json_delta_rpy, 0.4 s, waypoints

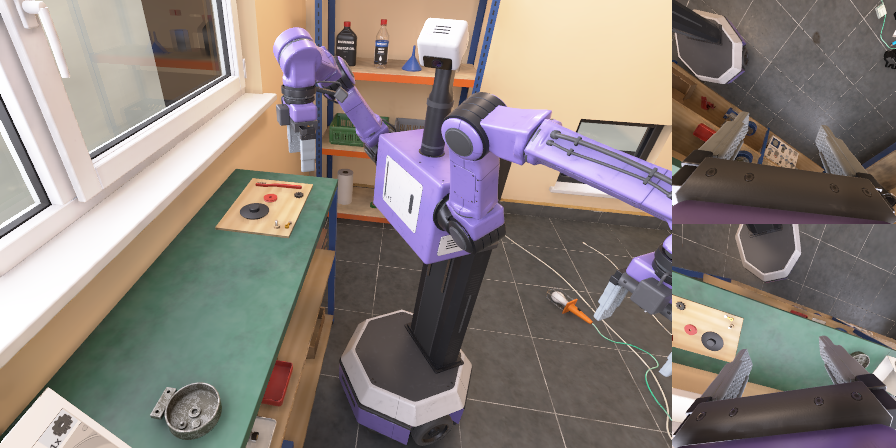R 426 41 1171, 0 0 -100, 0 100 0, 94. L 82 613 1083, 0 0 -100, 0 100 0, 94. Base. Camera 634 803 1528, -30 -77 -57, -94 35 2

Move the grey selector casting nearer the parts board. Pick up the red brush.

{"right": {"position": {"x": -4.0, "y": 0.5, "z": 1.5}, "rotation": {"roll": 0.0, "pitch": -0.3, "yaw": 0.0}}, "left": {"position": {"x": -3.6, "y": 0.3, "z": 0.1}, "rotation": {"roll": 0.0, "pitch": -0.2, "yaw": 0.0}}, "base": {"forward": 9.7, "left": 0.0, "turn_left": -1.6}}
